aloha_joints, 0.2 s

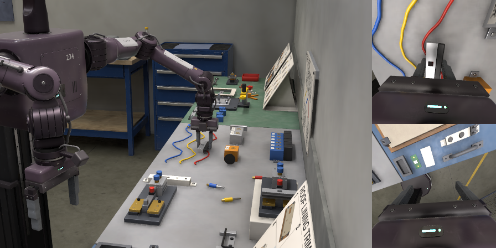R joints -22 121 15 123 -65 18 138, 384 -341 211, 0 0 -100, 0 -100 0, 110. L joints 87 89 -120 72 -58 9 -2, 320 637 20, 0 0 -100, 98 21 0, 39. Torso joints 810. Base. Camera 1018 -998 694, -41 86 -31, 90 43 -1
[1.522, 1.547, -2.096, 1.264, -1.014, 0.162, -0.026, 0.36, -0.387, 2.113, 0.255, 2.155, -1.134, 0.313, 2.401, 1.00, 0.810, 0.000, 0.000, 0.000]

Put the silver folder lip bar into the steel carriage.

[1.566, 1.593, -2.038, 1.298, -1.109, 0.122, -0.057, 0.00, -0.385, 2.111, 0.254, 2.156, -1.135, 0.312, 2.400, 1.00, 0.810, 0.000, 0.000, 0.001]
